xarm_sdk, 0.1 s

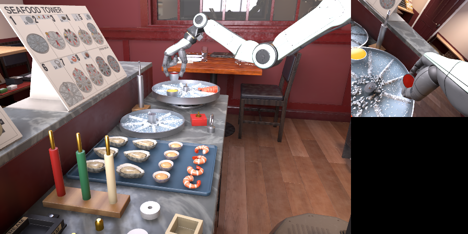R 766 -242 120, 1 1 -100, 98 20 2, 27, tips 19 25 149, 19 88 150, 8 54 76, -13 51 67. Base. Camera 447 1031 404, 22 -91 -36, -97 -24 0
arm.set_servo_cartesian([765.6, -242.0, 119.7, 179.1, -0.2, 101.6])
arm.set_gripper_position(198)
arm.move_thumb(19.2, 25.3, 148.6)
arm.move_index(19.2, 88.0, 150.0)
arm.move_middle(7.9, 54.4, 75.7)
arm.move_ring(-13.4, 51.4, 66.9)
base.move(0.0, 0.0, 0.0)

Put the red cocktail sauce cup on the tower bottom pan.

arm.set_servo_cartesian([769.1, -252.4, 109.9, 179.2, 0.3, 101.9])
arm.set_gripper_position(86)
arm.move_thumb(19.6, 33.3, 147.4)
arm.move_index(20.1, 79.2, 148.7)
arm.move_middle(8.0, 54.0, 75.9)
arm.move_ring(-13.4, 51.5, 66.8)
